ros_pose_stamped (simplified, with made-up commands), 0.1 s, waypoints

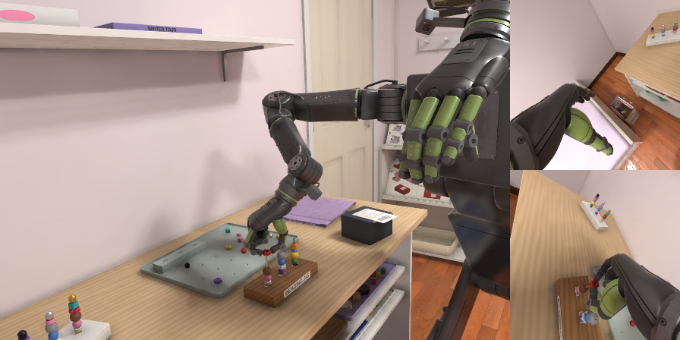R 469 -239 104, 3 -2 -100, 95 -31 4, 8, tips 18 30 106, 18 63 108, 6 44 67, -10 41 61, -21 41 55. L 509 228 403, 0 0 -100, -100 0 0, 96, tips 15 12 123, 21 -106 124, 4 -106 125, -13 -107 122, -28 -104 102. Base. Camera 933 502 511, -51 -83 -22, -84 53 -7
right_pose: {position: {x: 0.4692, y: -0.2386, z: 0.1043}, orientation: {x: 0.809, y: 0.588, z: 0.007, w: 0.018}}
right_gripper: {position: 0.0082}
right_thumb: {thumb_x: 0.0177, thumb_y: 0.0302, thumb_z: 0.1061}
right_index: {index_x: 0.0177, index_y: 0.0627, index_z: 0.1081}
right_middle: {middle_x: 0.0061, middle_y: 0.0442, middle_z: 0.0672}
right_ring: {ring_x: -0.0096, ring_y: 0.0413, ring_z: 0.0605}
right_little: {little_x: -0.0214, little_y: 0.0405, little_z: 0.0548}
left_pose: {position: {x: 0.5091, y: 0.2280, z: 0.4027}, orientation: {x: 0.707, y: -0.707, z: -0.001, w: 0.001}}
left_gripper: {position: 0.0960}
left_thumb: {thumb_x: 0.0150, thumb_y: 0.0120, thumb_z: 0.1231}
left_index: {index_x: 0.0211, index_y: -0.1056, index_z: 0.1242}
left_middle: {middle_x: 0.0040, middle_y: -0.1062, middle_z: 0.1253}
left_ring: {ring_x: -0.0126, ring_y: -0.1069, ring_z: 0.1215}
left_little: {little_x: -0.0282, little_y: -0.1044, little_z: 0.1022}
base: {forward: 0.0000, left: 0.0000, turn_left: 0.000}

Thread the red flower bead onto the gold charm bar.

right_pose: {position: {x: 0.4698, y: -0.2387, z: 0.0974}, orientation: {x: 0.813, y: 0.582, z: 0.009, w: 0.018}}
right_gripper: {position: 0.0053}
right_thumb: {thumb_x: 0.0174, thumb_y: 0.0318, thumb_z: 0.1048}
right_index: {index_x: 0.0182, index_y: 0.0593, index_z: 0.1065}
right_middle: {middle_x: 0.0061, middle_y: 0.0443, middle_z: 0.0664}
right_ring: {ring_x: -0.0097, ring_y: 0.0415, ring_z: 0.0597}
right_little: {little_x: -0.0211, little_y: 0.0405, little_z: 0.0549}
left_pose: {position: {x: 0.5089, y: 0.2275, z: 0.4030}, orientation: {x: 0.707, y: -0.707, z: 0.000, w: 0.000}}
base: {forward: -0.0001, left: 0.0000, turn_left: 0.001}
